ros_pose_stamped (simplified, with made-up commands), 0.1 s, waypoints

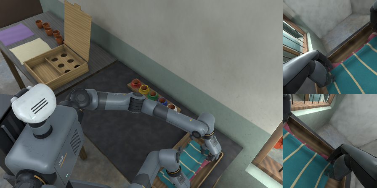R 590 45 841, -17 11 -98, 81 -55 -20, 18, tips 16 30 124, 25 65 124, 6 65 125, -14 62 121. L 719 229 847, -16 11 -98, -81 56 19, 18, tips 17 -30 123, 25 -65 125, 6 -64 124, -14 -63 121. Base. Camera 491 -416 1945, -12 67 -73, 98 18 0
right_pose: {position: {x: 0.5895, y: 0.0449, z: 0.8407}, orientation: {x: -0.879, y: -0.466, z: 0.051, w: 0.087}}
right_gripper: {position: 0.0181}
right_thumb: {thumb_x: 0.0165, thumb_y: 0.0301, thumb_z: 0.1236}
right_index: {index_x: 0.0251, index_y: 0.0646, index_z: 0.1244}
right_middle: {middle_x: 0.0056, middle_y: 0.0648, middle_z: 0.1246}
right_ring: {ring_x: -0.0139, ring_y: 0.0620, ring_z: 0.1206}
left_pose: {position: {x: 0.7191, y: 0.2294, z: 0.8474}, orientation: {x: 0.462, y: -0.882, z: -0.085, w: 0.046}}
left_gripper: {position: 0.0184}
left_thumb: {thumb_x: 0.0173, thumb_y: -0.0296, thumb_z: 0.1233}
left_index: {index_x: 0.0251, index_y: -0.0648, index_z: 0.1247}
left_middle: {middle_x: 0.0056, middle_y: -0.0643, middle_z: 0.1241}
left_ring: {ring_x: -0.0140, ring_y: -0.0632, ring_z: 0.1209}
base: {forward: 0.0000, left: 0.0000, turn_left: 0.000}

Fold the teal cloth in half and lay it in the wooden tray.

right_pose: {position: {x: 0.5892, y: 0.0453, z: 0.8409}, orientation: {x: -0.879, y: -0.467, z: 0.048, w: 0.083}}
right_gripper: {position: 0.0195}
right_thumb: {thumb_x: 0.0165, thumb_y: 0.0297, thumb_z: 0.1238}
right_index: {index_x: 0.0248, index_y: 0.0643, index_z: 0.1245}
right_middle: {middle_x: 0.0056, middle_y: 0.0639, middle_z: 0.1246}
right_ring: {ring_x: -0.0145, ring_y: 0.0638, ring_z: 0.1210}
left_pose: {position: {x: 0.7186, y: 0.2292, z: 0.8481}, orientation: {x: 0.462, y: -0.882, z: -0.082, w: 0.041}}
left_gripper: {position: 0.0199}
left_thumb: {thumb_x: 0.0166, thumb_y: -0.0295, thumb_z: 0.1232}
left_index: {index_x: 0.0248, index_y: -0.0645, index_z: 0.1243}
left_middle: {middle_x: 0.0056, middle_y: -0.0654, middle_z: 0.1237}
left_ring: {ring_x: -0.0138, ring_y: -0.0636, ring_z: 0.1209}
base: {forward: -0.0003, left: 0.0000, turn_left: 0.000}
